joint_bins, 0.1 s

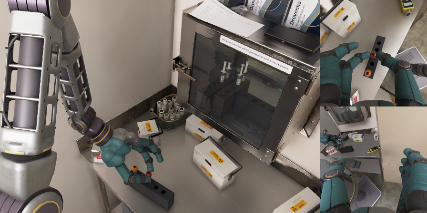R joints 65 -2 -6 147 50 71 -61, 335 -283 379, 59 71 -40, 70 -69 -18, 202, tips 0 -119 232, 37 116 235, 0 116 235, -37 116 235. L joints 50 15 -26 144 83 42 -93, 339 474 159, 61 -21 -77, -42 -90 -8, 18, tips 0 23 231, 37 -65 235, 0 -23 234, -37 -125 231. Torso joints 245. Camera 291 -156 1106, 11 72 -68, 99 -14 1

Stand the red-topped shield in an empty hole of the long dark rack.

128 128 128 128 128 128 128 255 128 128 128 128 128 128 128 128 128 128 128 128 129 130 128 129 131 129 123 5 128 128 128 128 128 128 128 128 128 128 128 128 128
